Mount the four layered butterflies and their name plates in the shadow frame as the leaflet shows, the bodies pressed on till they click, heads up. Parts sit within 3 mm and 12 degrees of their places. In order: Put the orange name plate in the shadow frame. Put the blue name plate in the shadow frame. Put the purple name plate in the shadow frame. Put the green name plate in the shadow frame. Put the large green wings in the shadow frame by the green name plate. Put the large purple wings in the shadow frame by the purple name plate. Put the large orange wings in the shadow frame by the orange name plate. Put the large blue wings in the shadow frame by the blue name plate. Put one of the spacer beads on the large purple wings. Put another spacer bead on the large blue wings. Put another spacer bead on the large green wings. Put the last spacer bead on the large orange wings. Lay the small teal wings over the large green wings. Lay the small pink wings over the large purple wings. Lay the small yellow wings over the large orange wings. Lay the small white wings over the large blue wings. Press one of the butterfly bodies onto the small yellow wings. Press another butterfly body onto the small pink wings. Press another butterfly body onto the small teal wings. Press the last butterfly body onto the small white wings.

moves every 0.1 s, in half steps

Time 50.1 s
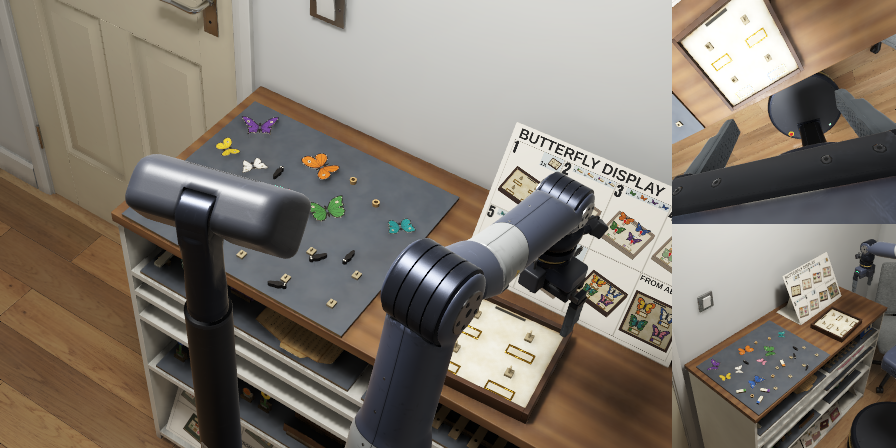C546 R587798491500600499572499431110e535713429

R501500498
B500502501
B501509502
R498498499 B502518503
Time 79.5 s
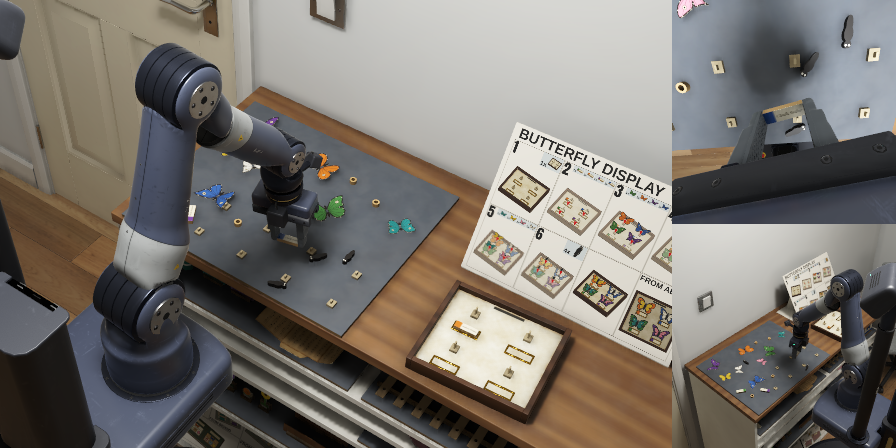C546 R492842565506600506593496464043e454717522

R596500452503506497500
R596500452503504497500
R599500451501504496500
R599498451502504494500
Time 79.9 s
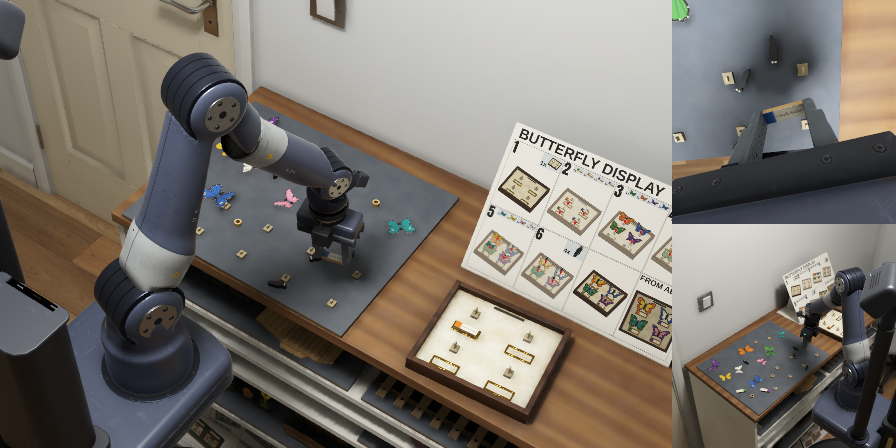C546 R513842554508599509592496460043e463718518

R596500452502504494500
R595500454501506496500
R598500453503506497500
R594500451503504497500
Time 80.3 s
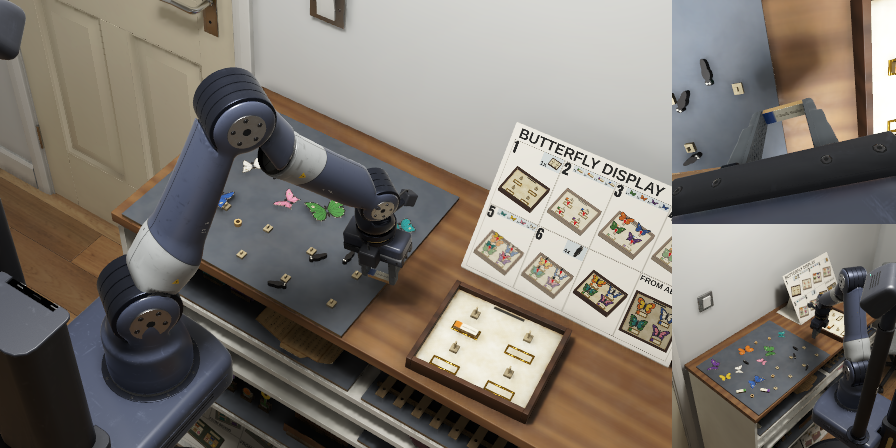C546 R534842543511599510590495457043e474722515

R594500451502504494500
R594498451502504494500
R594498453503504497500
R594498451503506497500
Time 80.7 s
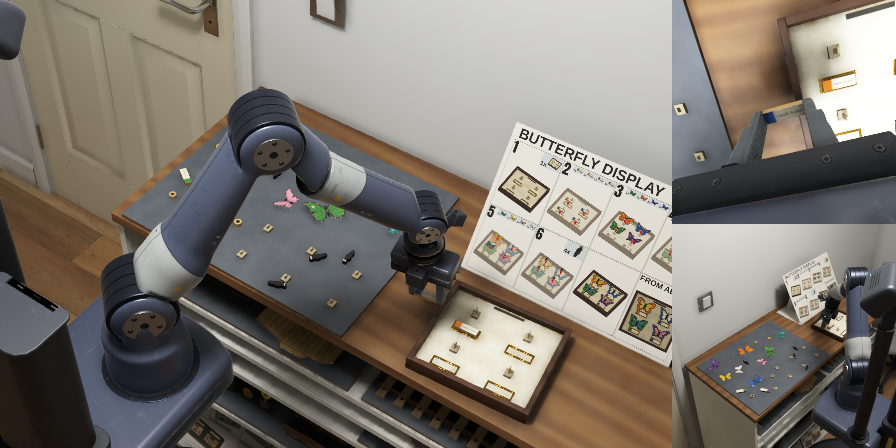C546 R552842534513598512589494454043e485728510

R594500451503506497500
R594500453503504497500
R594500451503504497500
R592502452501504496500
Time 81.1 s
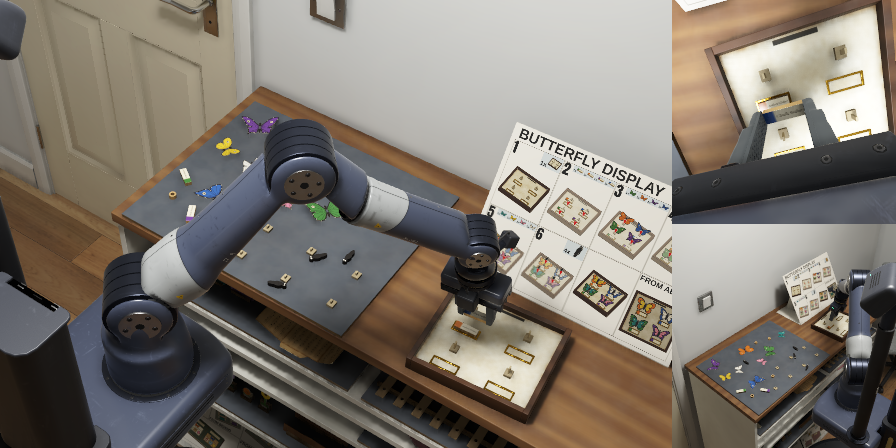C546 R576842521515598515587494451043e497737505

R584508456501504496500
R570512463
R554518472
R534522483
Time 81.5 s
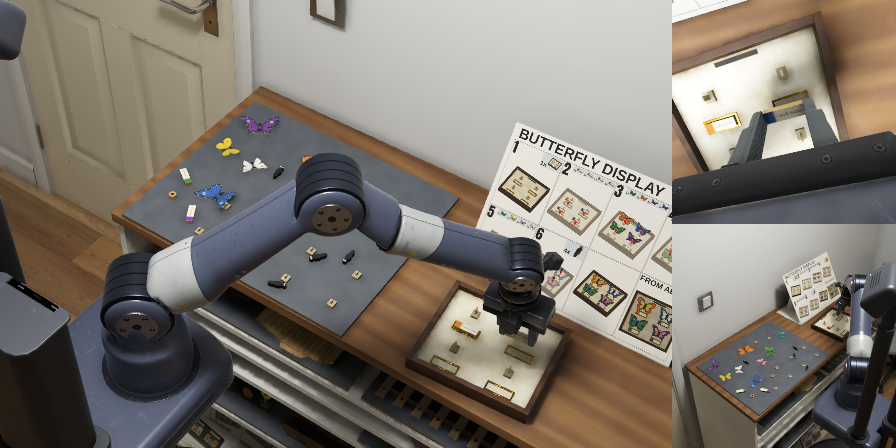C546 R592845513516598515586494449043e507749501

R514518492
R503512497
hold
hold
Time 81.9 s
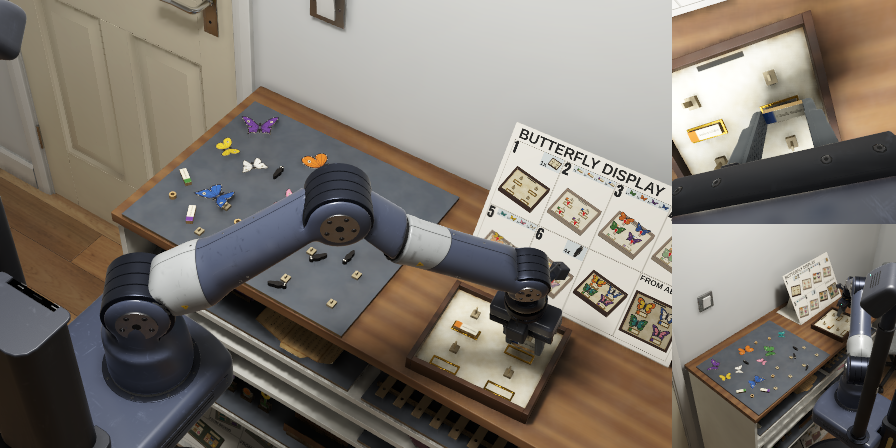C546 R594849512517597515586493449043e509752501

hold
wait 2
R495498502
hold
R496498500
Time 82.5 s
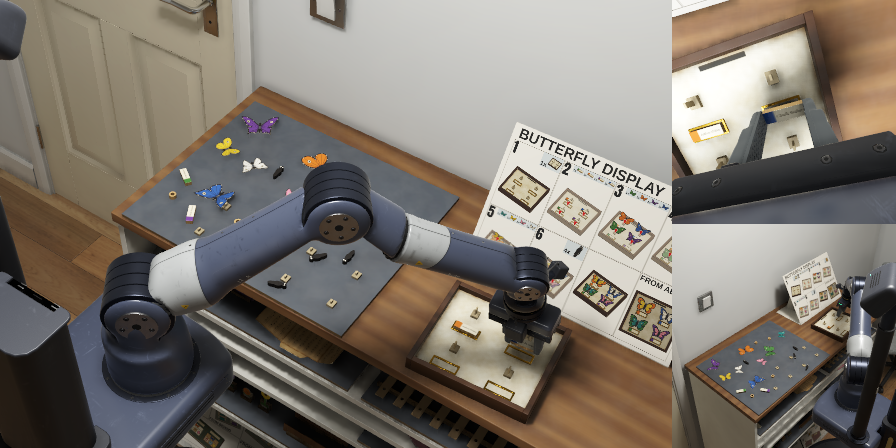C546 R594848512517597515586493449043e509751501

hold
hold
hold
R498502499
R498506499
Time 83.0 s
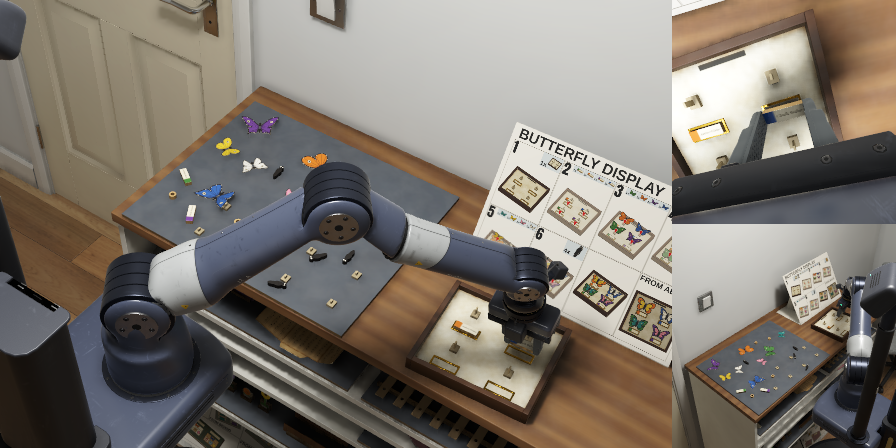C546 R593849512517597515586493449043e509751501

R496510500
R496510500
R498508499501498498500
R498508499
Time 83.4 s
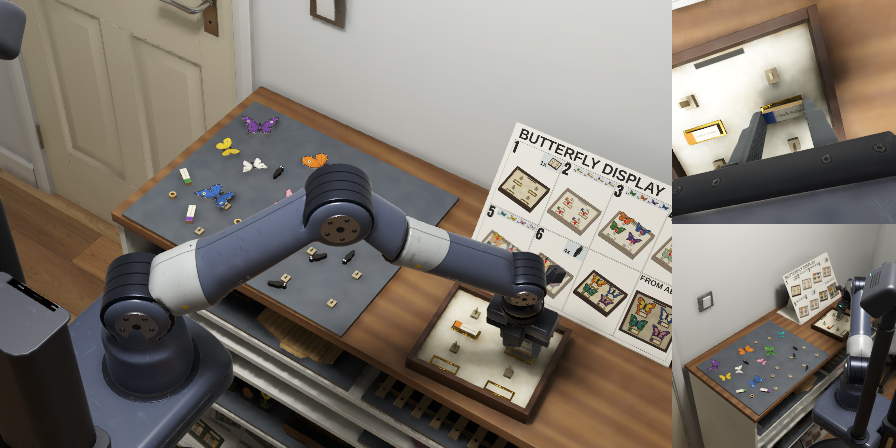C546 R593851512517597515586493450043e509752501

R496508499
R498508499
R498508499
R498508499
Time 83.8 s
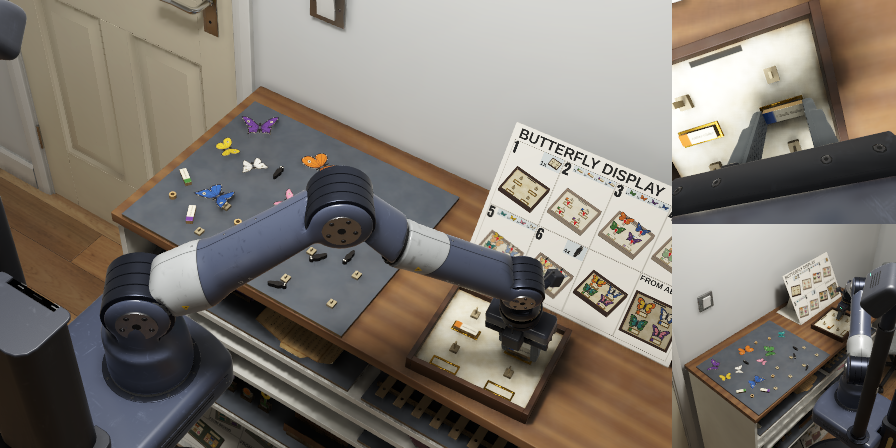C546 R593853512517597515586493450043e510753501

R496506500
R492502499
R492500499496500505500
R496500499491500512500
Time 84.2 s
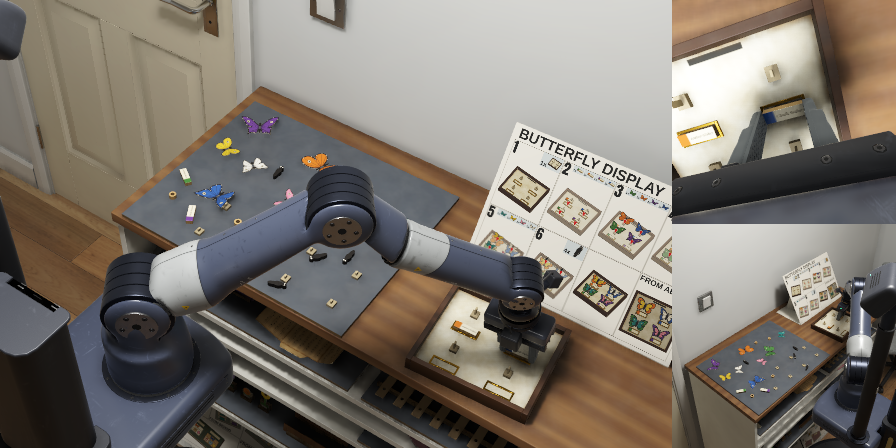C546 R592854512515598513586494450043e510753501

R496502499485500516500
R498502499485500518500
R498504499485500516500
R499504502489500513500
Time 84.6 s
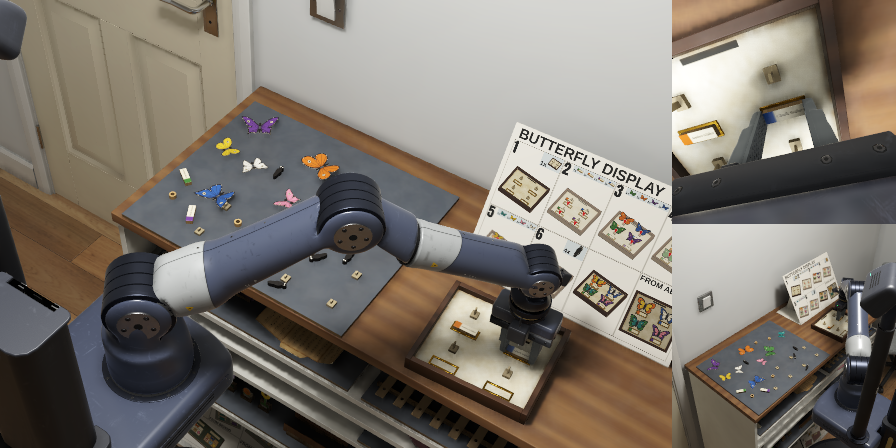C546 R592855512504600504587499450043e514759504

R499502502493500508500
R498500499497500503500
hold
hold
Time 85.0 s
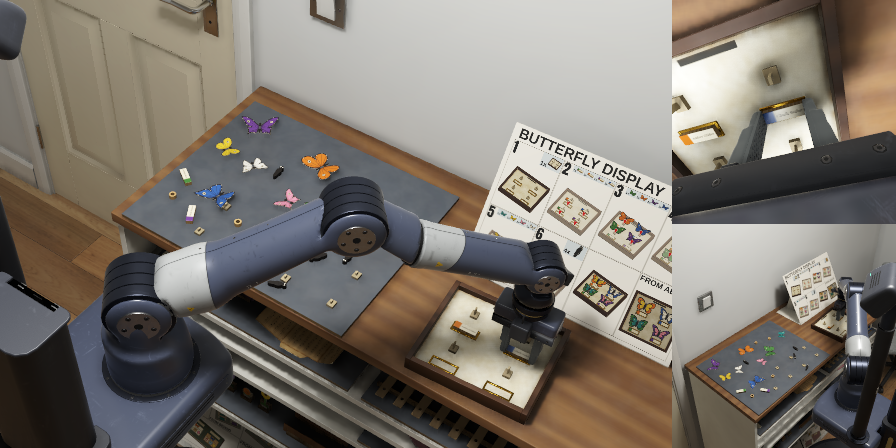C546 R592855512500600500587500450043e515762506

R498498499500500500510
R498498499500500500507
hold
hold
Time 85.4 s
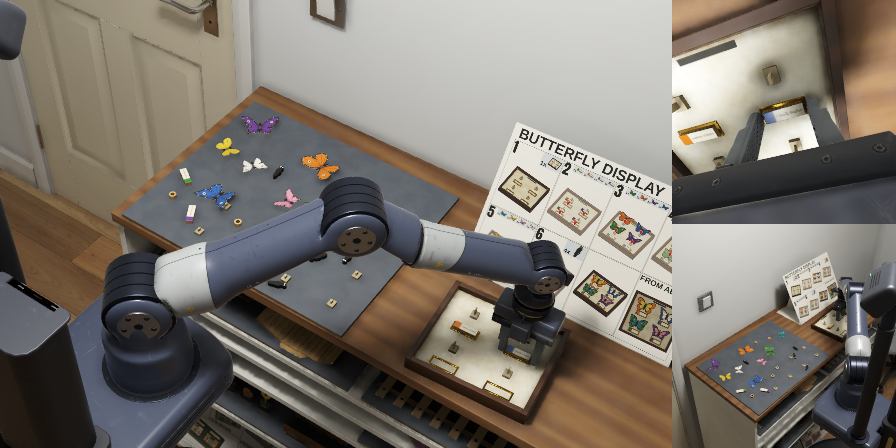C546 R592855512500600500587500450050e515762506

R498494499
R498484499
R492472503500500500505
R479458511500498500500
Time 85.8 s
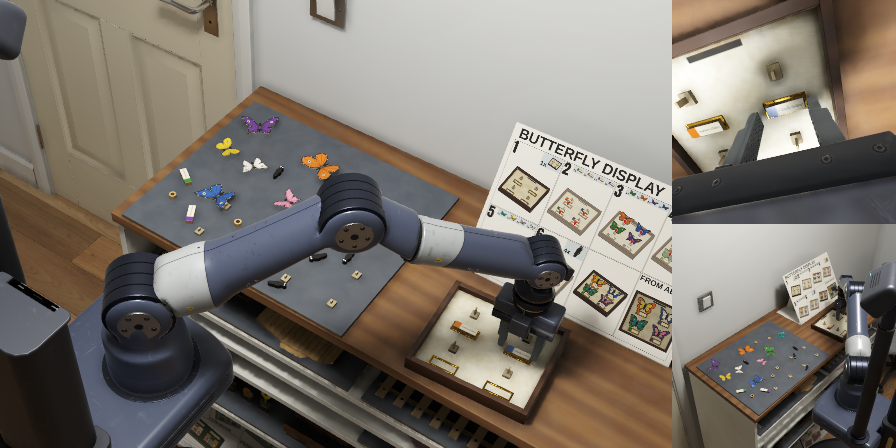C546 R592852512500600500587500450052e514760506

R459452523500494500500
R434458536500486500500
R413470546500478500500
R406478547500470500500
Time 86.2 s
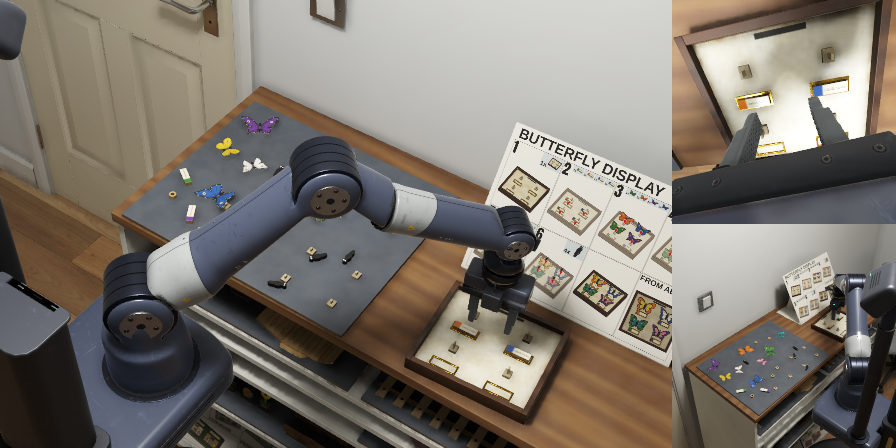C546 R576843521500600500592500462055e504746509

R406486547500464500500
R410494549500462500500
R407498550500462500500
R407498550499462502500
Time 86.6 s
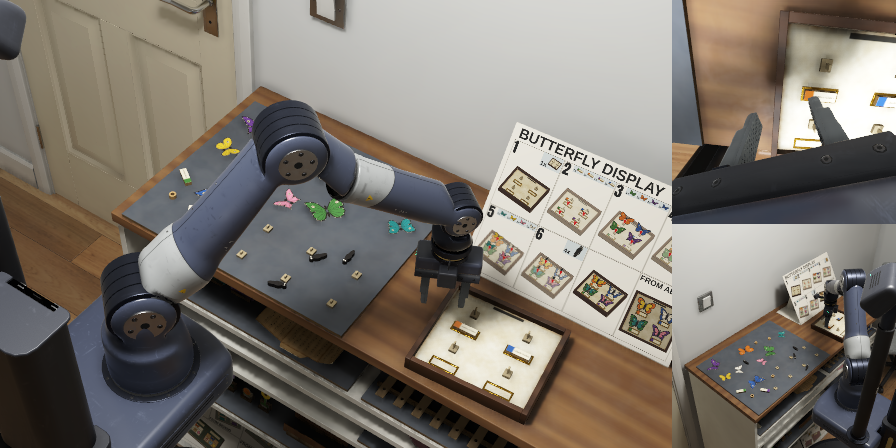C546 R556842532500600500599500490055e492734513

R411498547499464502500
R411500547502464501500
R411500547502462501500
R408498548500462500500
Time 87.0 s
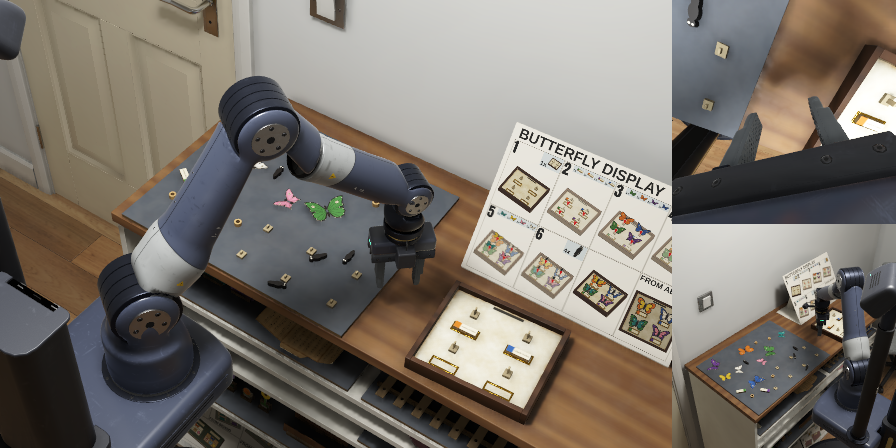C546 R537842543500600500598500519055e481727518

R410498549500464500500
R408498548500462500500
R411500547499462502500
R411500547501464503500
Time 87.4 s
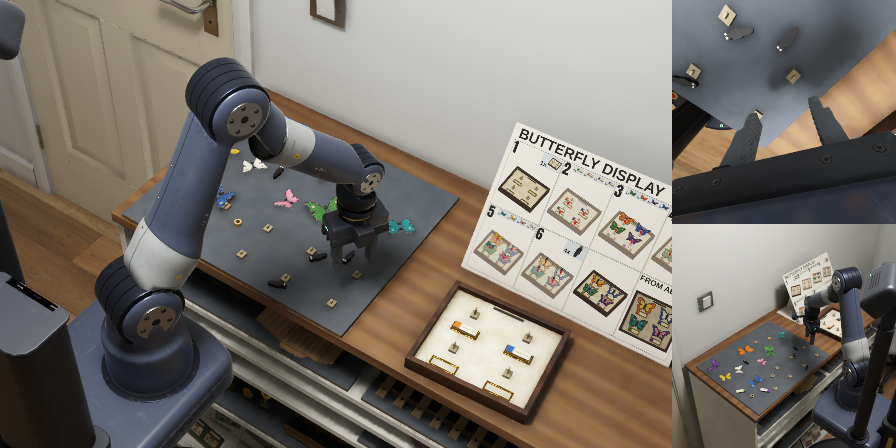C546 R517842554500600499589500546055e470722521

R411500547502464501500
R411498547502464501500
R410498549499462502500
R411500547500462500500
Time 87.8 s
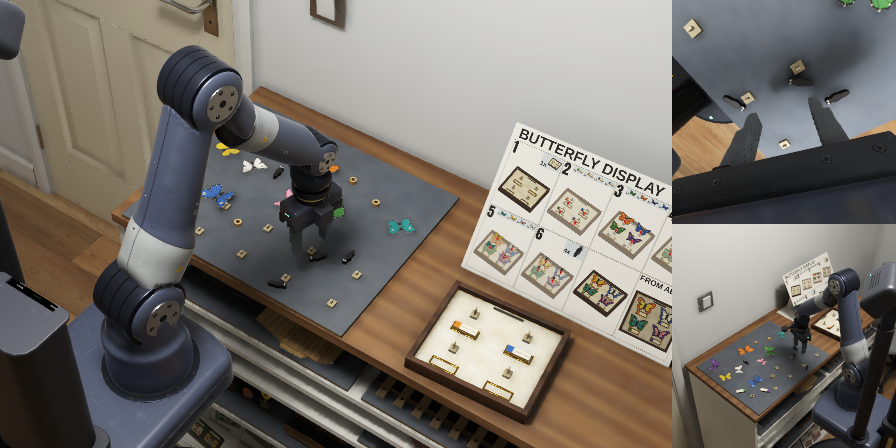C546 R500842563500600499575500566055e460719524

R411500547502462501500
R411498547501464503500
R410500549501464503500
R410500549502462501500
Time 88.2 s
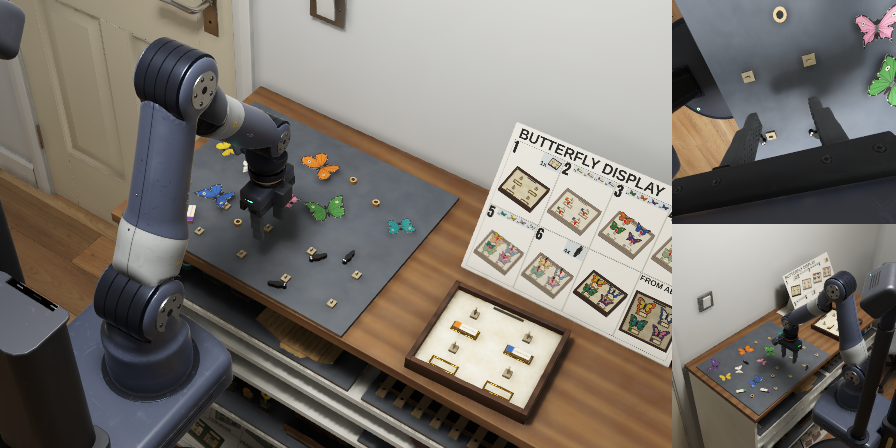C546 R477842575500600500550500587055e451718528

R413498547500462500500
R410498549499464502500
R410500549501464503500
R410504549502464501500
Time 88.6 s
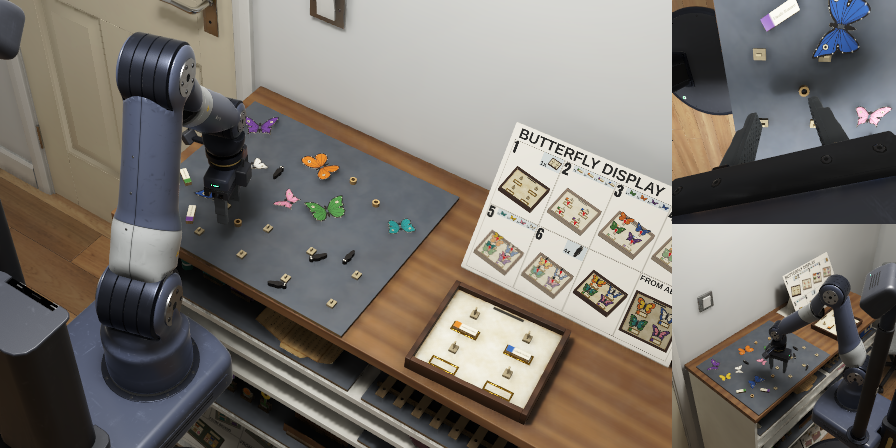C546 R460842585500600500527500596055e444718532

R410510549502468501500
R417518547501474503500
R432526538499484502500
R456532526500492500500
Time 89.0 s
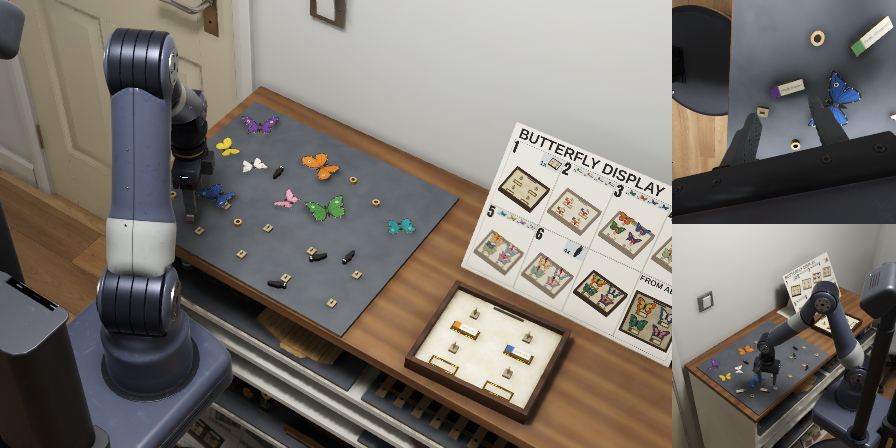C546 R441847595501600499507501600055e437722541

R478532513
R491524505
R498514499501500503500
hold
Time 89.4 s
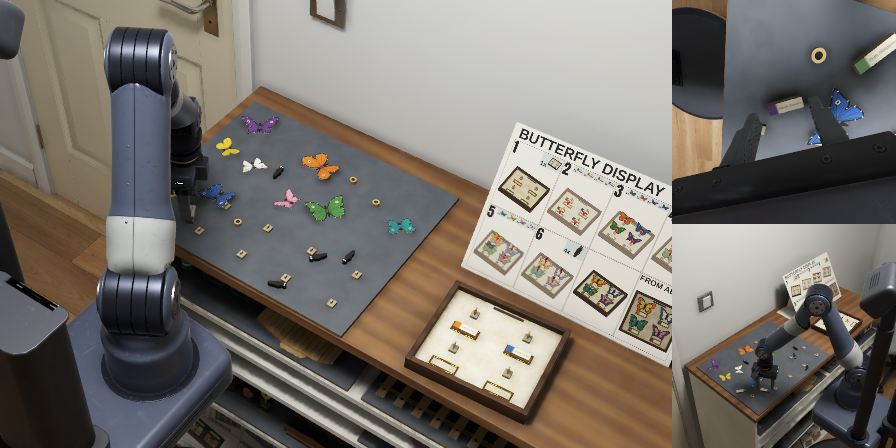C546 R439852596500600500506500600055e436725546

R503500499
hold
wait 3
R503498497
hold
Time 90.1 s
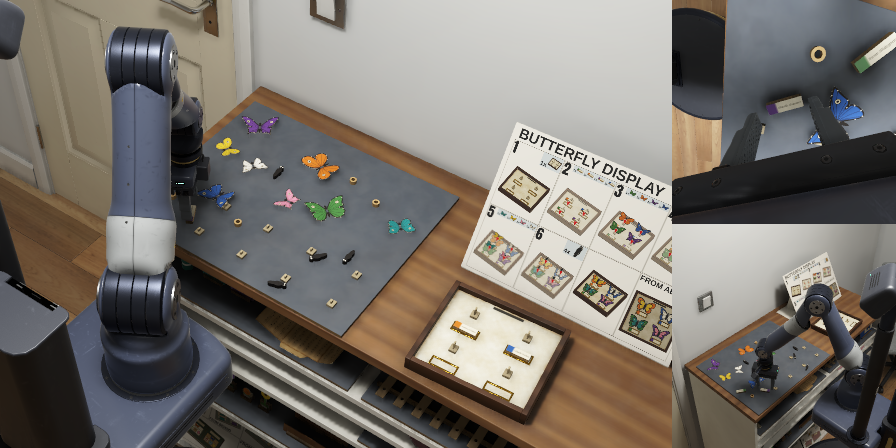C546 R439852596500600500506500600055e436725546

R501500496
hold
hold
R502506501
R502512501
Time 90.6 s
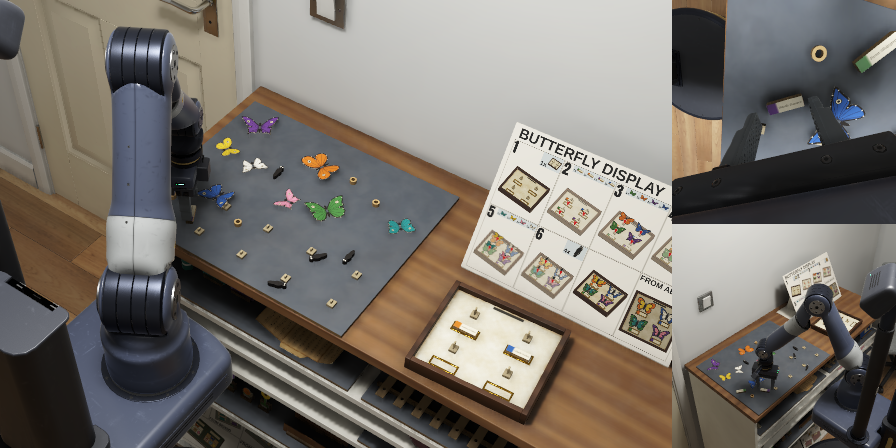C546 R440852596500600500506500600055e436725546

R502518501
R500522500
R500518500
R501510498
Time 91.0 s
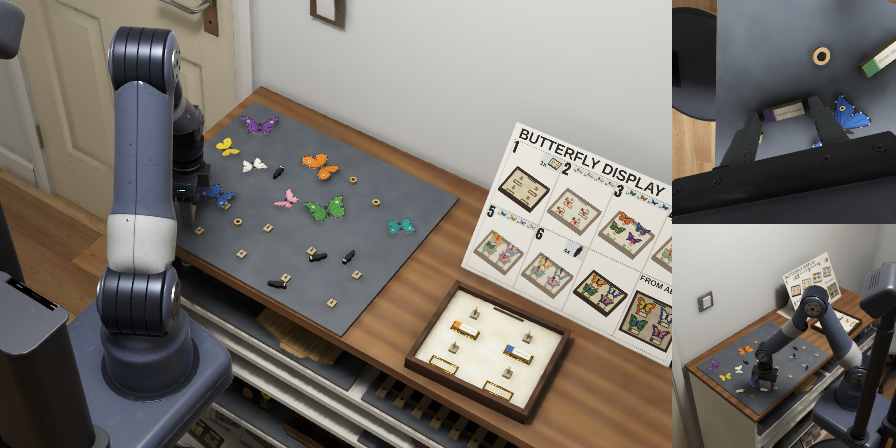C546 R440857597500600500506500600055e436727550

hold
R501500498
R501500498500500500494
hold
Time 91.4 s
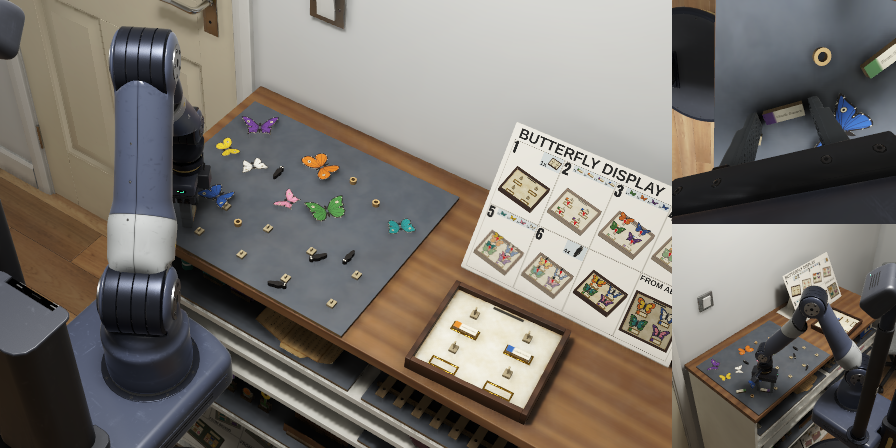C546 R440857597500600500506500600052e436728550

R501498498500500500494
R501498498500500500494
R501498498500500500494
hold
hold
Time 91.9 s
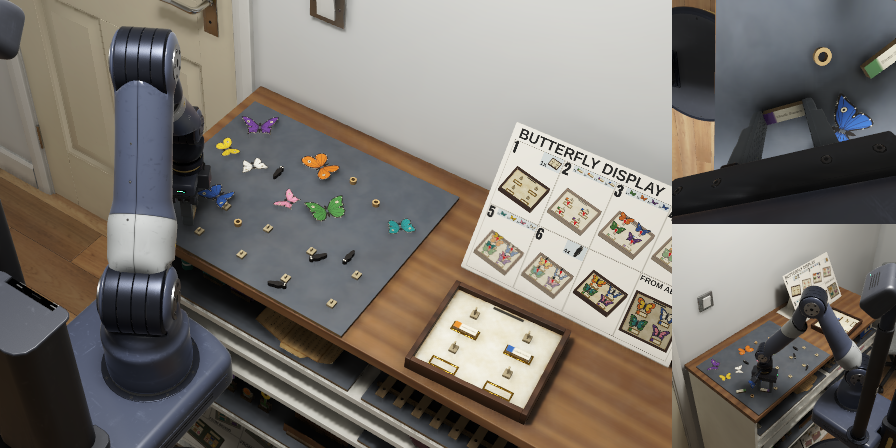C546 R440857597500600500506500600043e436728550

R503498499502500501494
hold
R501500498
hold
hold
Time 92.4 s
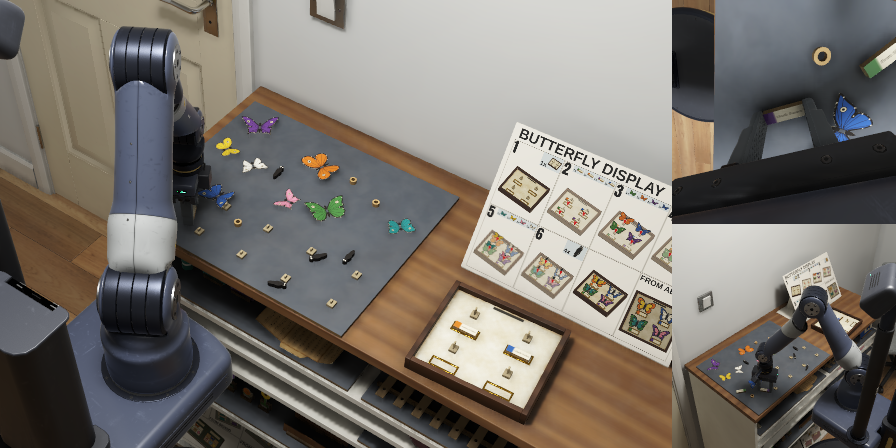C546 R440857597500600500506500600043e436728550

hold
R501488498
R503474497
R513458490
R528448479500504500500
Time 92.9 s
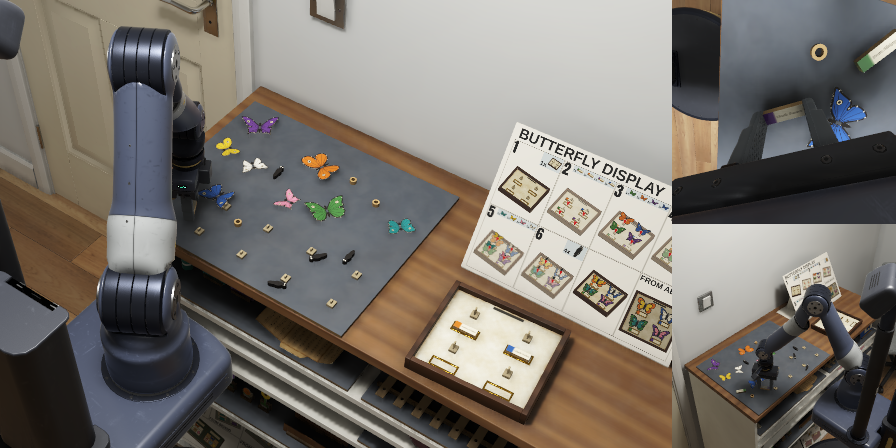C546 R441852596500600500506500600043e437725546

R551448462501512498500
R571458446501520498500
R584472438501530498500
R587484437501536496500
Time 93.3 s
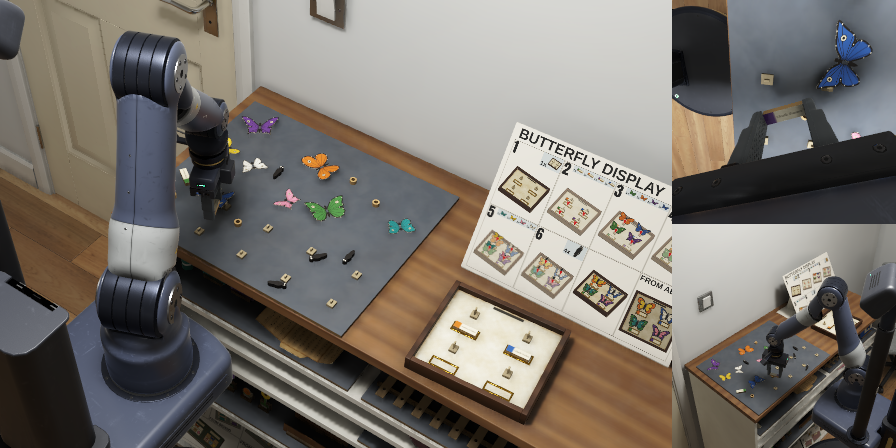C546 R455843586500600501521499598043e442718533

R584492438503536497500
R584496438503538497500
R584498438503538497500
R584500438503538497500
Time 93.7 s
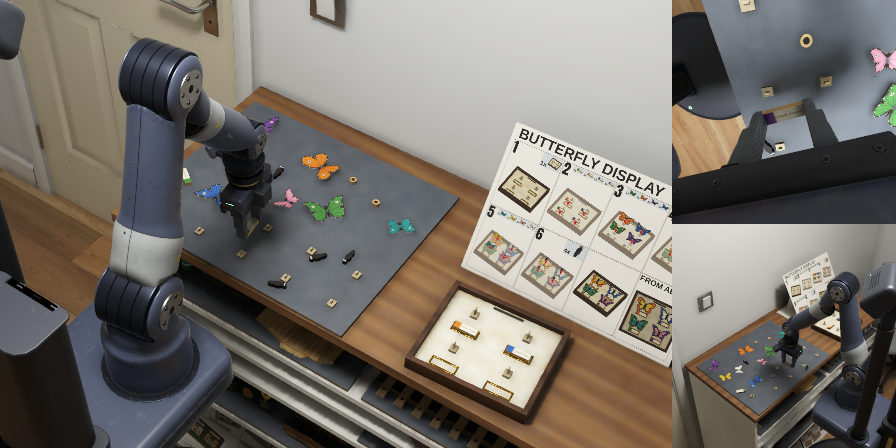C546 R473842572503600504547495588043e447716524

R584500438503538497500
R586500439503538497500
R585500441503538497500
R586500439503538497500
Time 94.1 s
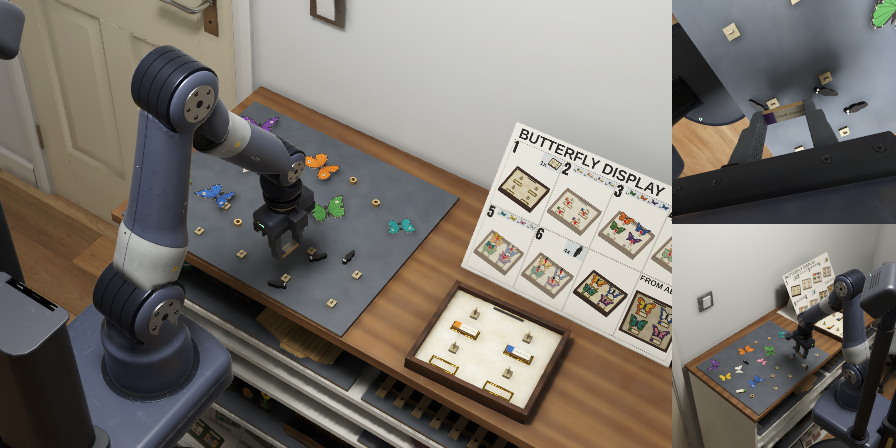C546 R491842559505600506570492571043e453716519

R584500440503538497500
R585500441505538498500
R586500439505538498500
R587500437504538500500
